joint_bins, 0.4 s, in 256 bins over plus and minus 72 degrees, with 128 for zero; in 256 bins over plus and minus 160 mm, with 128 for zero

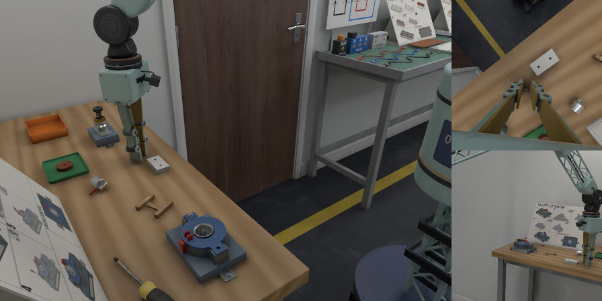R joints 34 60 78 0 41 9, 802 -525 26, 0 0 -100, 69 72 0, 21. Torso joints 225. Base. Camera 1042 317 487, -47 -74 -49, -84 54 -2

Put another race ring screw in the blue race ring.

128 128 128 128 128 128 30 128 128 128 128
